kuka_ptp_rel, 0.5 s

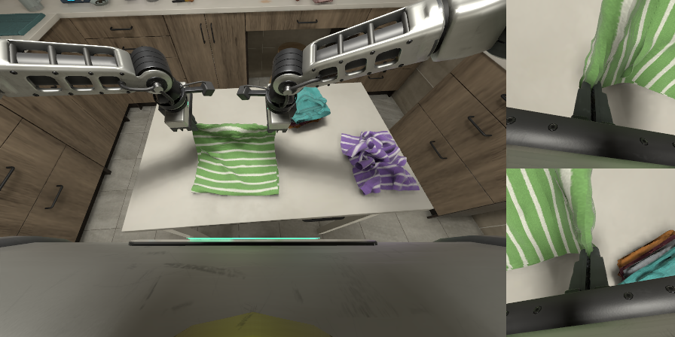R joints 98 22 -118 102 -102 59 -9, 458 -54 936, 24 6 -97, 97 6 24, 2. L joints 90 46 -108 108 -109 65 -20, 464 182 936, 24 -3 -97, -97 -6 -24, 2. Torso joints 479. Base. Head 0 62. Camera 104 0 1332, 47 0 -88, 0 -100 0

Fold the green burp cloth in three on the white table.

R: PTP_REL {A1 1.96, A2 2.50, A3 -1.77, A4 15.29, A5 -14.71, A6 2.71, A7 17.51}
L: PTP_REL {A1 -0.32, A2 5.71, A3 -1.10, A4 14.39, A5 -12.88, A6 1.22, A7 11.24}
